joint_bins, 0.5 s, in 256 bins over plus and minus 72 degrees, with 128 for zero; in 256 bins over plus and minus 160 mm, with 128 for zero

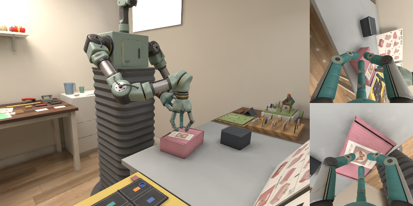R joints 50 7 -52 80 93 -133 -88, 521 -28 915, 0 3 -100, -99 -16 -1, 34, tips 0 -25 147, 22 12 147, -22 13 147. L joints 13 33 -75 138 4 -126 -49, 367 155 943, 86 14 -50, 46 25 85, 14, tips 0 15 146, 13 -8 147, -13 -8 147. Torso joints 491. Base. Camera 1034 -722 1236, -69 69 -22, 70 71 1

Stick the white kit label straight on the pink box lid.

128 155 134 149 152 123 129 62 128 128 128 128 128 128 128 128 128 129 128 127 128 129 127 129 25 128 128 128 128 128 128 128 128 128 127 128 128 128
